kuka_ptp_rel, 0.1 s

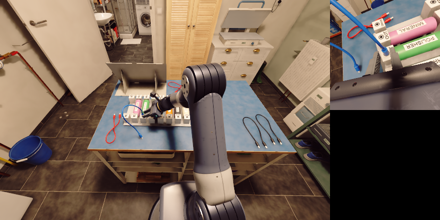R joints -14 47 87 72 51 57, 532 288 94, 9 78 -62, 99 -10 2, 25. Torso joints 517. Base. Camera 21 156 692, 68 1 -74, 2 -100 0

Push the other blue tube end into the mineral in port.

PTP_REL {A1 1.17, A2 -1.21, A3 0.65, A4 -1.01, A5 0.98, A6 0.31}
